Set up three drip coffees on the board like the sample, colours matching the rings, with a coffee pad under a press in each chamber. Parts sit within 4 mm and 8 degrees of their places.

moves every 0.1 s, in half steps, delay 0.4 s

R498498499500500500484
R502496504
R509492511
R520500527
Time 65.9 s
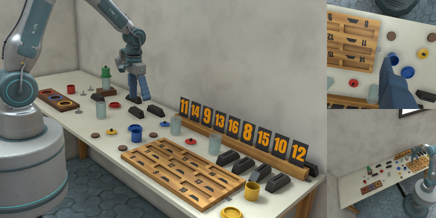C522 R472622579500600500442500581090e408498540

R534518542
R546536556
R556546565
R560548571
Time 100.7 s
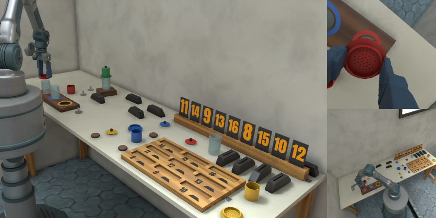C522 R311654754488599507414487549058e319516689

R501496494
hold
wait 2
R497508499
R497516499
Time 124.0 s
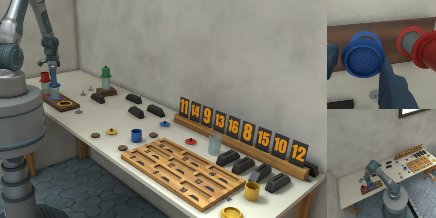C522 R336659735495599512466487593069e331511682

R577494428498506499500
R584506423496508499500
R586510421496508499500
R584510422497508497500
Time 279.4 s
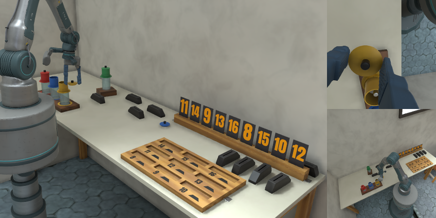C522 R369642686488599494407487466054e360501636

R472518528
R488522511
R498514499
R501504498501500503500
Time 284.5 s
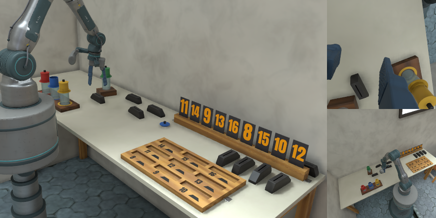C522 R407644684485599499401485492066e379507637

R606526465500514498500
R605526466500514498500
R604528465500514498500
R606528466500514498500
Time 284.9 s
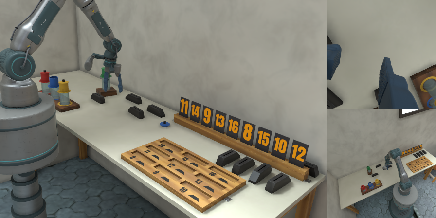C522 R429650676485599501401485503066e392513635

R605526465500516498500
R603526464500516498500
R603526465499514496500
R603526466499514496500
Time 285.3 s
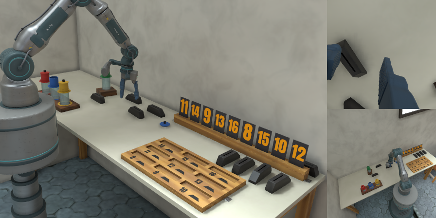C522 R452656669485599502402485514066e407522633

R603528467499514498500
R599532468499514498500
R582536473499516498500
R561540481501516497500
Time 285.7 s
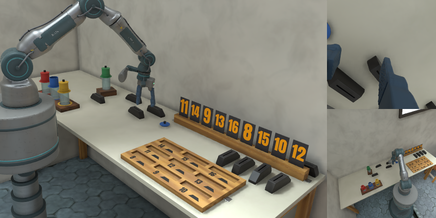C522 R475662661486599503404485525066e420534629

R533538490501512497500
R512530497499508498500
R501516502499504498500
hold
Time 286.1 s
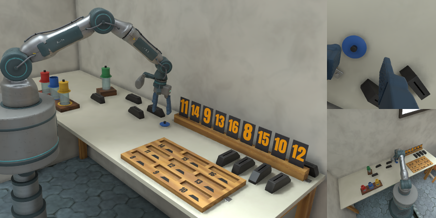C522 R495669654486599505408485535066e431549625

hold
hold
hold
hold
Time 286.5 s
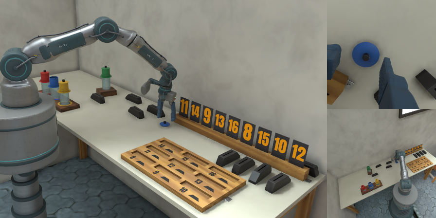C522 R500676653486599505410485542066e435557624

R495496503
R493496504
hold
hold
hold
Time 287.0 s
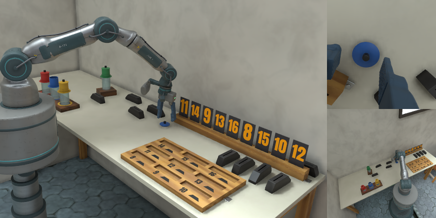C522 R500676653487599506410486541066e435557624

R497506499
R497514499
R497524499
R498528501
R498526501
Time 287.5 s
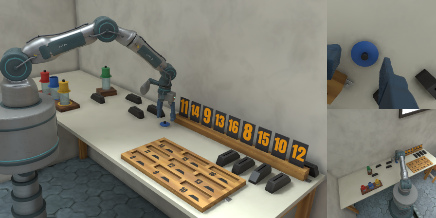C522 R500676653487599506410486541066e434557624

R497522499
R497514499
R496508500
R498502501
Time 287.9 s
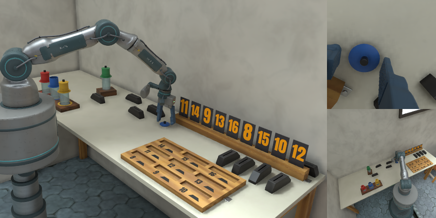C522 R500682653487599506410486541066e436560625

hold
hold
R496500502500500500486
hold
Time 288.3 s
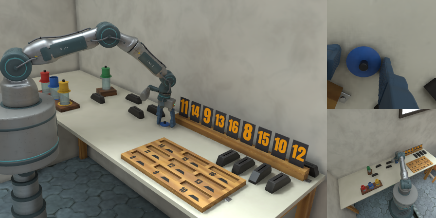C522 R500685653487599506410486542066e436563625

hold
hold
hold
hold
R494500501501500502497
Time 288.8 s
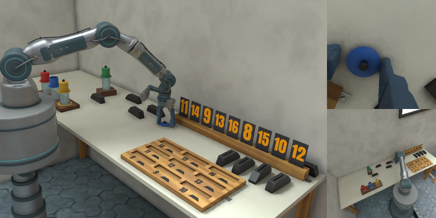C522 R500685653488599505410487542064e436563625

hold
hold
R495490498
R495476498
R492454502
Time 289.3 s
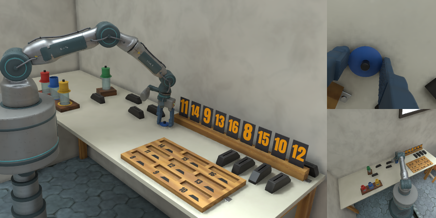C522 R500685653488599505410487542054e436562625

R486438507
R465424515
R445420523
R427428532
R414444539
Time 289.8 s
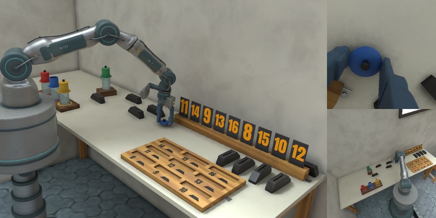C522 R500680653487599505410486542054e435559625

R405458543
R402466545
R401472543
R401476543
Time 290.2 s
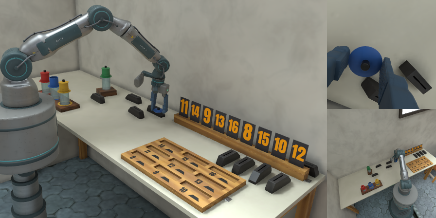C522 R490665658488599506410487542054e427543626

R401478543
R401476543
R401476543
R401476543
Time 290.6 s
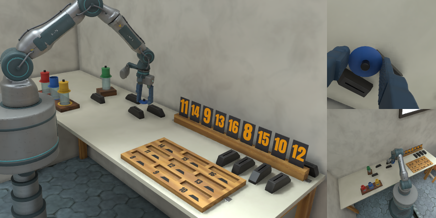C522 R469658667488599505410487542054e415529631

R401478543
R401476543
R401476543
R401476543
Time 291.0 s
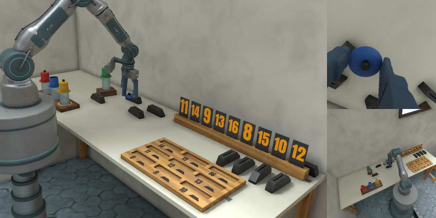C522 R449653677488599505410487542054e403520635

R403478542
R403476542
R403476542
R401476543
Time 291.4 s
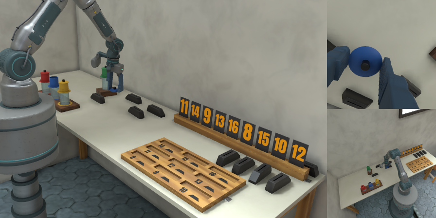C522 R428649687488599505410487542054e390514639

R403476542
R403476542
R403476542
R403478542
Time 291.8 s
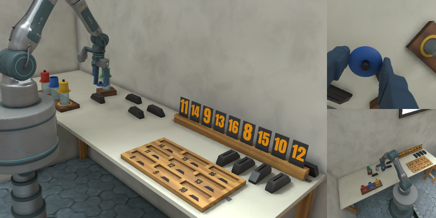C522 R407645696488599505410487542054e378509641

R403476542
R403476542
R403476542
R403476542
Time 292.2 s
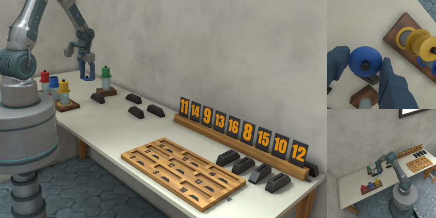C522 R386640706488599505410487542054e367506643

R403476542
R403480542
R403490542
R406504541
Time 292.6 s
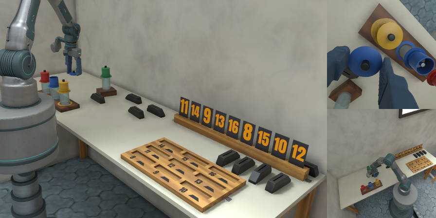C522 R365636715488599505410487542054e357506645

R426526531
R452542520
R478542509504500503500
R494532501
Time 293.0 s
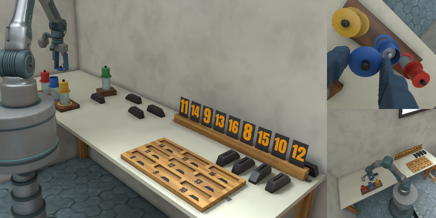C522 R344632725488599505410488542054e347507649

R500516496
hold
hold
hold
